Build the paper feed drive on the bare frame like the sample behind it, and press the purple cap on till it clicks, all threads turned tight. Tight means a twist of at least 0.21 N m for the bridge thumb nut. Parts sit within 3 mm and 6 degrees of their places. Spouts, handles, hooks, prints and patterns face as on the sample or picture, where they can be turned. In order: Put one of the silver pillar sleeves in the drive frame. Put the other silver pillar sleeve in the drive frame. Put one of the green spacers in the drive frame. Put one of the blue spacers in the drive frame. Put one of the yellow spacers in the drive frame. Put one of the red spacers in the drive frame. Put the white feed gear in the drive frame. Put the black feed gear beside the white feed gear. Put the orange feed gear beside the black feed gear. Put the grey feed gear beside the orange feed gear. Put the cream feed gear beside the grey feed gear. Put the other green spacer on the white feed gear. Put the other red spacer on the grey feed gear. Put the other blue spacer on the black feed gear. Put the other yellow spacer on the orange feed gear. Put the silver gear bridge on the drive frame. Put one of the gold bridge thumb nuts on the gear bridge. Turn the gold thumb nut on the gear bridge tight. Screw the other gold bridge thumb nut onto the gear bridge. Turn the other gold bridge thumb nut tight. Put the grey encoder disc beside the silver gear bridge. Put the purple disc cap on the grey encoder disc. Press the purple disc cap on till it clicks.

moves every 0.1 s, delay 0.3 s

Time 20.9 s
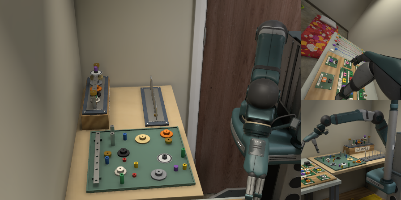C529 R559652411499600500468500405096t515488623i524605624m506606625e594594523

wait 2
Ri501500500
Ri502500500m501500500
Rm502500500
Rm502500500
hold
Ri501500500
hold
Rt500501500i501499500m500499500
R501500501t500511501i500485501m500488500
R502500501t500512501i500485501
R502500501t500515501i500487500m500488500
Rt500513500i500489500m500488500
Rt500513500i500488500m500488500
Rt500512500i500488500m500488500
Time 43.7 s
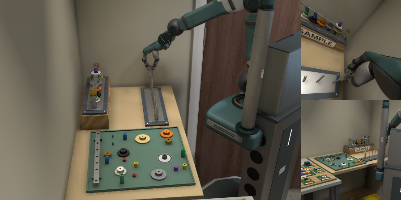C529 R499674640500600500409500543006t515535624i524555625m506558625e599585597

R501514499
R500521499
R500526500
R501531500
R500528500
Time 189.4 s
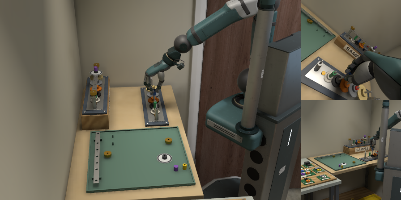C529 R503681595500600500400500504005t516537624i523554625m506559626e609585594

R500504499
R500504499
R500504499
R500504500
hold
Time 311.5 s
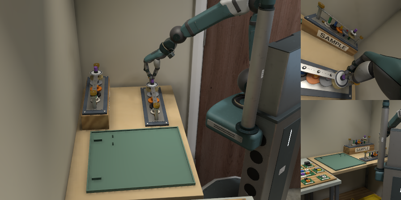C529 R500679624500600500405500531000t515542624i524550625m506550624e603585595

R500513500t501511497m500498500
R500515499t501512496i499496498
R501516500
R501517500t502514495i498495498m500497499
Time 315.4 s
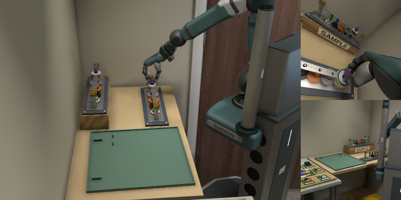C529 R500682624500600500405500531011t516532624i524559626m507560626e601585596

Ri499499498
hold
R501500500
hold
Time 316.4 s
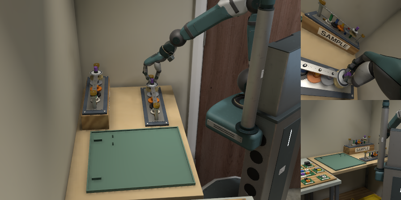C529 R500682624500600500405500531009t515533624i524556625m507558626e601585596

Rt500502500i500499500m500499500
Rt500501500i500501500m500500501
Rt500498500i500502500m500502500
Rt500496500i500504500m500504500
Rt500492500i501510500m500510499
Rt500494500i500509500m500508499
Rt500498500i499506500m500505499
Rm500500499
hold
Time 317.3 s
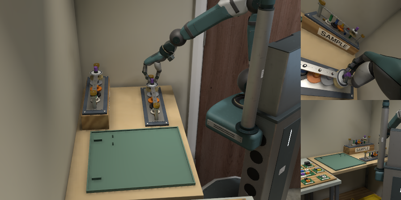C529 R500682624500600500405500531017t515529625i525560626m507562626e601585596

hold
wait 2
R500493500
R501484500
R503472499
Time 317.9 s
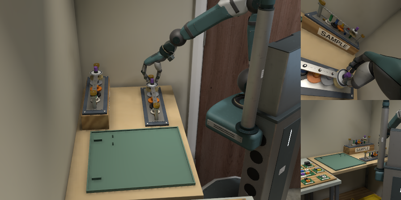C529 R500682624500600500405500531024t515527625i524566626m507566625e601585596

R504464499
R509462497
R513466496
R513474496
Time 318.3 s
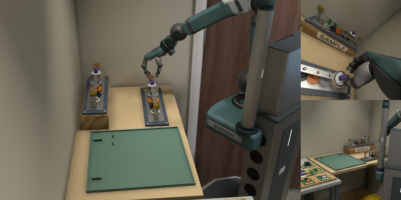C529 R501673624500600500405500531024t515527625i524566626m507566625e605585594

R509483498
R504493499
R501498500
hold
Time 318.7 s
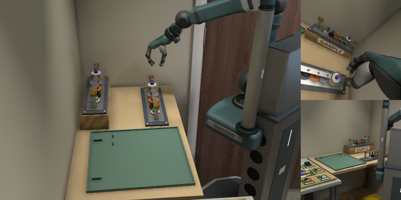C529 R506660623500600500405500531024t515527625i524566626m507566625e615585591

hold
hold
hold
hold
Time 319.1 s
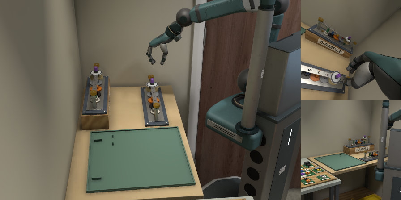C529 R506659623500600500405500531024t515527625i524566626m507566625e616585591

hold
hold
hold
hold
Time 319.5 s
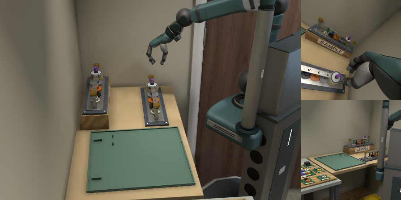C529 R506659623500600500405500531024t515527625i524566626m507566625e616585591

done
